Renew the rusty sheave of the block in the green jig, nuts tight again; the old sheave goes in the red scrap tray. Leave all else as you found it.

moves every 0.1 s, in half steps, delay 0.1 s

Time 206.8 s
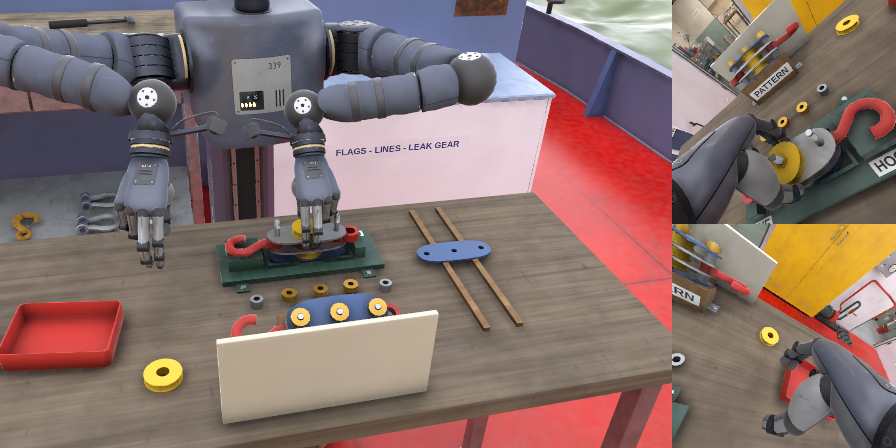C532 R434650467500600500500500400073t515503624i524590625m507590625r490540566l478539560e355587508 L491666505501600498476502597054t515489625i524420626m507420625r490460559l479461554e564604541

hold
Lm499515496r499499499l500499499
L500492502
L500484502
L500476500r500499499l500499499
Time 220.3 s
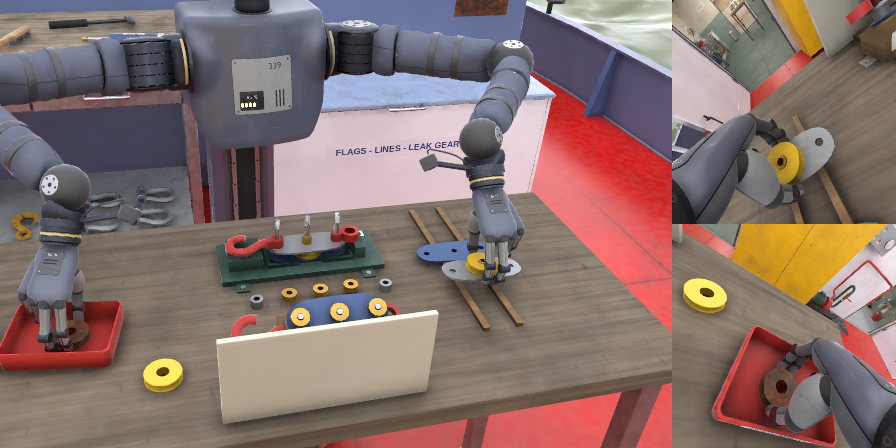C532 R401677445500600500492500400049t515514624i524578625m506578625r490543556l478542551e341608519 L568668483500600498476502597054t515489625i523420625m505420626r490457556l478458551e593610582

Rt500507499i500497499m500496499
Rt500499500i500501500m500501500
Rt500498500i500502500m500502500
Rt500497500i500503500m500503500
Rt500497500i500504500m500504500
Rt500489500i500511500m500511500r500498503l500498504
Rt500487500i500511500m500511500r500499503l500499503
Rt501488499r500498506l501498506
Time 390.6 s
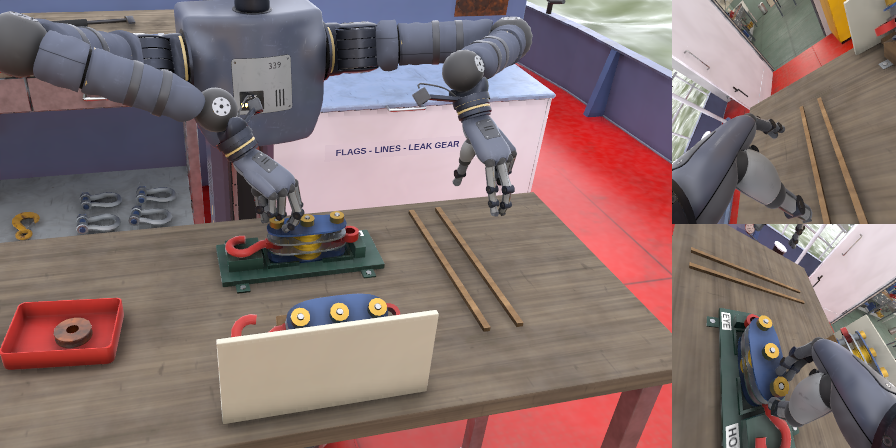C532 R477658501500600500592500460030t515524624i524569626m506569626r490540566l479539560e381581495 L568646509501600498453502588096t516512623i524394624m507394626r490460566l479461560e596603602

Rt500505500i500493500m500494500
Rt499500500i500498500m500494500
Ri500499499m500494499
Rt500506498i499495498m500498498l500500499
Rt501512497i499492498m500497498r500500497l500500498
R498500502500502500500t501514496i499492498m500496497l501500497
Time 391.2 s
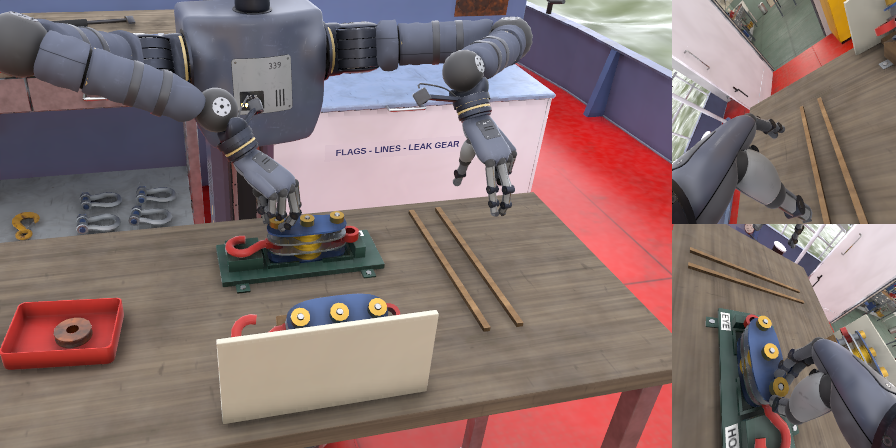C532 R478658501500600500591500460020t515528624i524564626m506562626r490540566l479539559e381581495 L568646509500600498453502588096t516512623i524394624m507394626r490460566l479461560e596603602

R498500500500526500500t501511497m500496498r500500497
R500500500500558500500r500500497l501501497
R500500500500584500500t502510498r500500497e571484486
R500500500500598500500r500500497l500500498
R500498500500606500500t503512497i498491498m500495498r500500497l500500498
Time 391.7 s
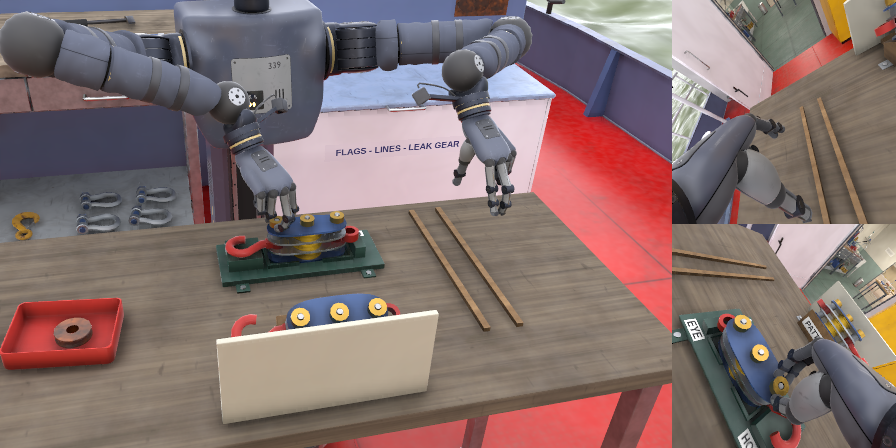C532 R477658501500600500564500423019t514529624i524563626m506562625r490540561l479540555e388580493 L568646509501600498453502588096t516512623i524394624m507394626r490460566l479461560e596603602

R500500500500608502500t503514496m500494498l500500498e620480499
R502500500500606502500t504515496i498491497r500501497l500501498
R502498500500606502500l500501498
R500500500500606500500
R500500498500606500500r500501499l500501499e574510508
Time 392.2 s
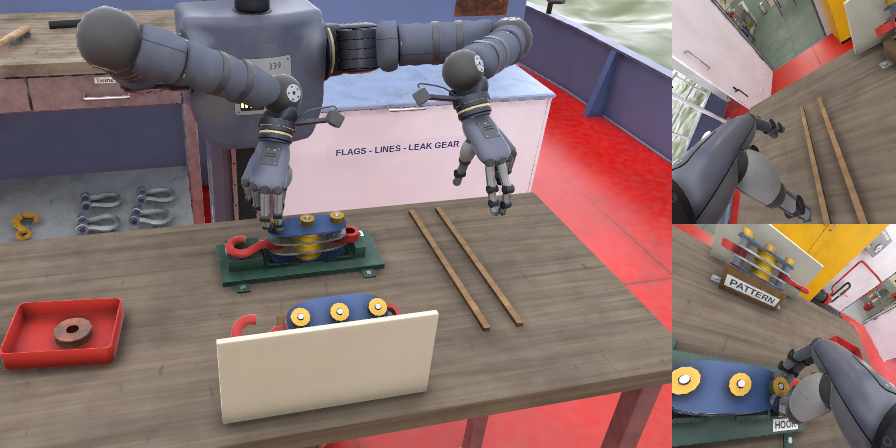C532 R477658501500600500472500404018t514529624i524563626m506561625r490541557l478540552e417577493 L568646509501600498453502588096t516512623i524394624m507394626r490460566l479461560e596603602

R500500498500606500500
R502500498500608500500
R500500498502608500500r499502499l500501499
R500500498502606500500e516518497
R500500498502606500500
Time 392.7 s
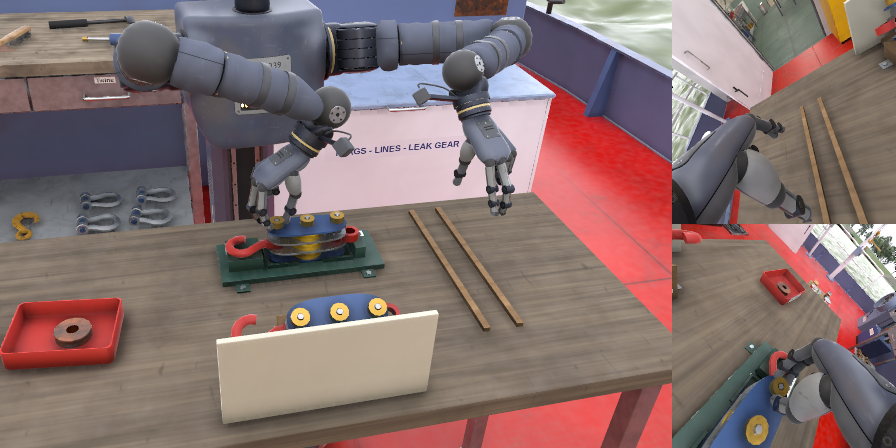C532 R477658501500600500405500468018t514529624i524562626m506561625r490542556l478542551e431581493 L568646509501600498453502588096t516512623i524394624m507394626r490460566l479461560e596603602

R500500498500608498500
R500500496500608498500
R500500496500608498500e467510488
R498500496502608498500t505516496
R498498496502608498500
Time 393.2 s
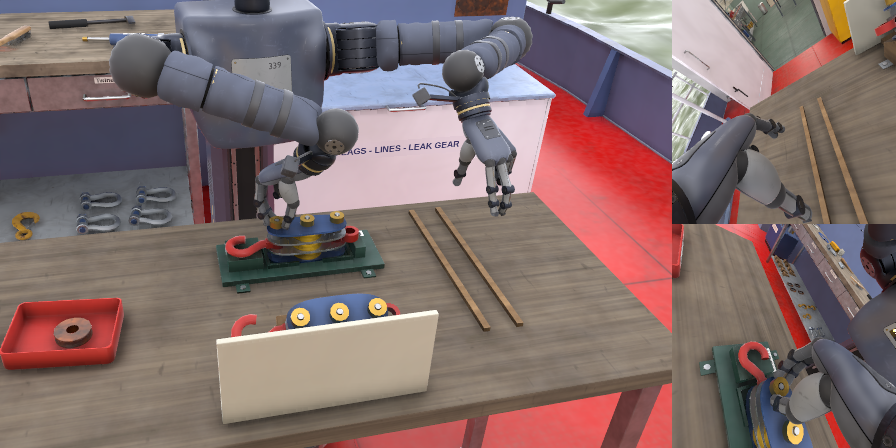C532 R477658501499600499420500560018t514529624i524563626m506561625r490543556l478542551e428586491 L568646509500600498453502588096t516512623i524394624m507394626r490460566l479461560e596603602

R498500496500608498500
R498500498500608498500e422492493
R498498498500608498500
R498500498500608498500
R496500498500608498500t506515496
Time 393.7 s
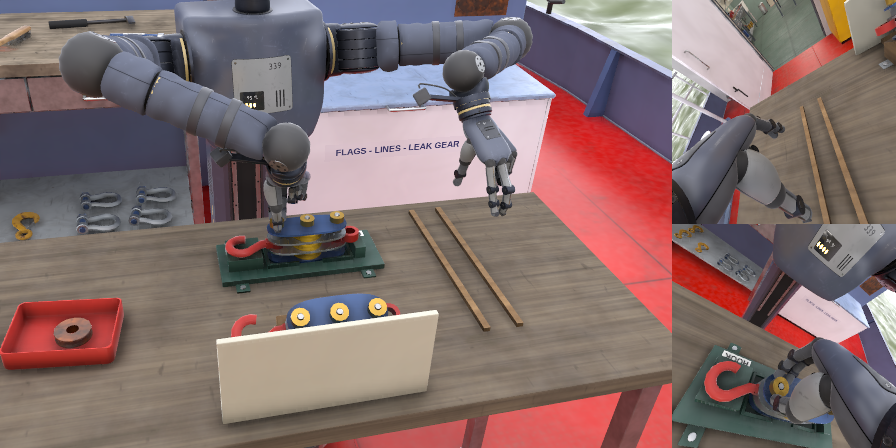C532 R478658501499600499505501600018t514529625i524563626m506561625r490543556l478542551e411585489 L568646509500600498453502588096t516512623i524394624m507394626r490460566l479461560e596603602

R496498498500608498500e413468521
R496500498500608498500
R496500500500604498500
R496498500500572496500
R498498500500532496500
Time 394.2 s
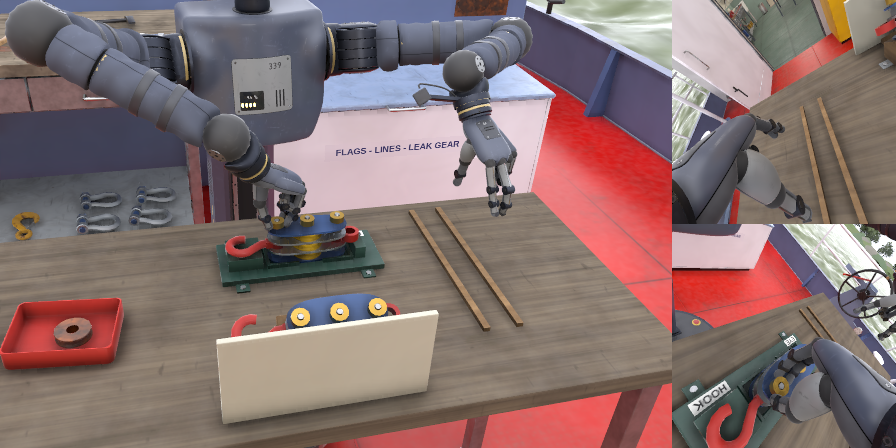C532 R478659501499600500583501555018t515529624i524563626m506562625r490543556l478542551e391576495 L568646509500600498453502588096t516512623i524394624m507394626r490460566l479461560e596603602

hold
hold
R498498500498498500500t505513496i499492498m500495498
R498498500498496500500t502505499i499496499m500498499
R498500500500490498500t500499500i500501500m500501500
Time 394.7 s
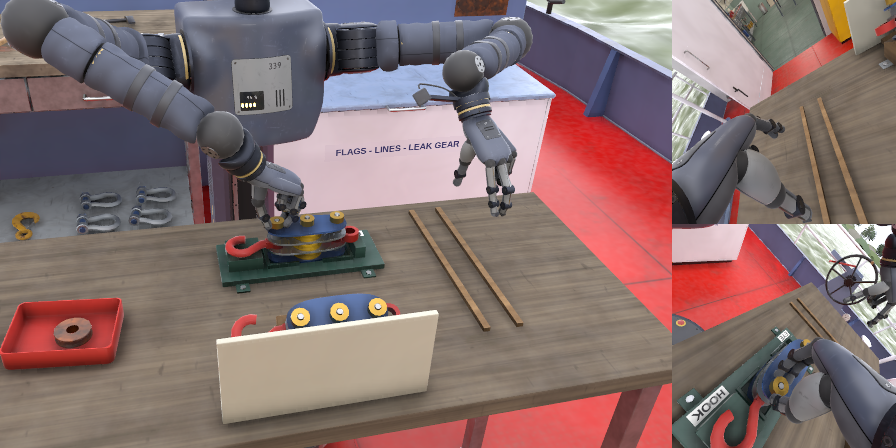C532 R478658501499600500586501550018t515530624i524564626m506562625r490543556l478542551e389573496 L568646508500600498453502588096t516512623i524394624m507394626r490460566l479461560e596603602

R498500500500478498500t500498500i500502500m500502500
R498498500500452498500t500497500i500503500m500503500
R498500500500426500500t500496500i500504500m500504500
R500500498500406500500t500496500i500504500m500505500r500499504l501498503
R502500498500394500500t500498500m500505500l500499503
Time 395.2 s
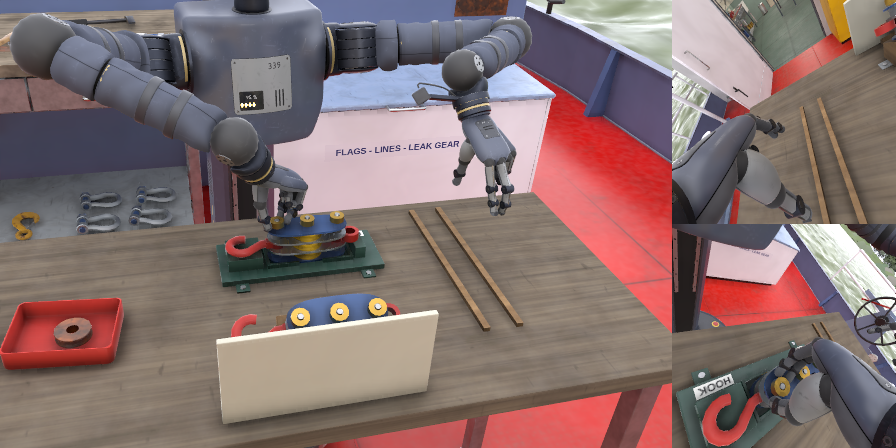C532 R477659501500600500558500582027t515525625i524568626m506567625r490543556l478542551e393580492 L568646509501600498453502588096t516512623i524394624m507394626r490460566l479461560e596603602

R502500500500388500500m500502500r500498507l501498506
R500500500500388500500l500499503
R500500500500388500500r500501503
R500500500500388502500r500500502l500500502e586504507
R498500500498388502500r500500502
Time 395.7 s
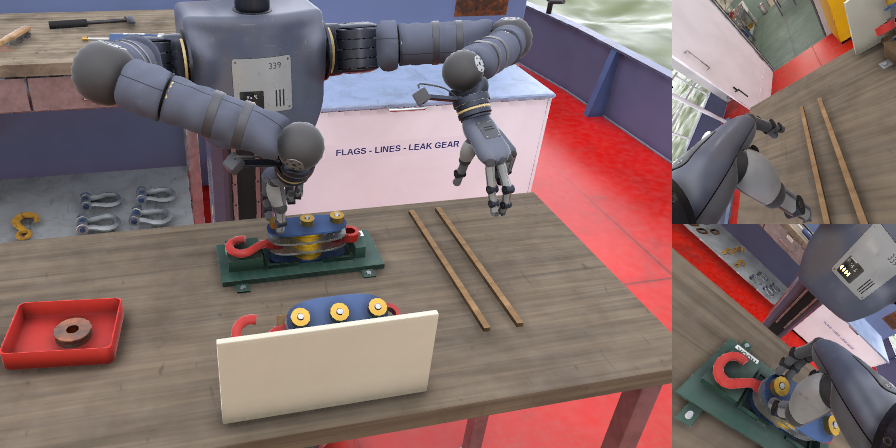C532 R477659501501600500460500592031t515524625i524570626m506570625r490541563l478540556e415588488 L568646509501600498453502588096t516512623i524394624m507394626r490460566l479461560e596603602

R500498500498388500500
R498500502500388500500r500500501l501500502e551486517
R498500500498388502500r500499501
R498500500498388502500
R500498500500388500500
